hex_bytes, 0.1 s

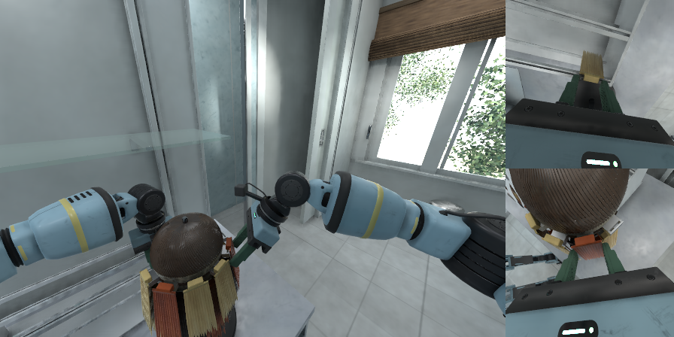R -40 327 314, -60 80 -5, -7 0 100, 46. L -280 435 389, 0 100 0, 74 0 67, 39. Base. Camera 601, 0 34 94, 100 0 0

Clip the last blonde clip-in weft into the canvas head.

7F97FF80A800800800B1C80080281C800800800A5A800800800
